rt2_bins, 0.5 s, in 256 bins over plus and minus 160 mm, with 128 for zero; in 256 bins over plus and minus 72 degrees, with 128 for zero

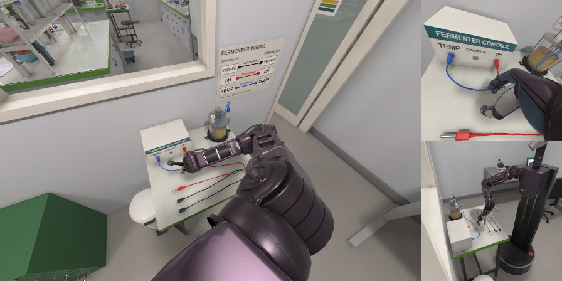R 424 -216 80, 17 35 -92, 62 -77 -18, 34, tips 12 16 104, 20 62 105, 5 63 105, -8 34 55, -18 33 50. Base. Head -48 51. Camera 102 -60 703, 43 -47 -77, -74 -67 0

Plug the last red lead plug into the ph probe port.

0 97 159 117 109 126 170 148 128 128 128 128 128 128 128 128 128 128 128 128 128 128 128 128 128 128 128 128
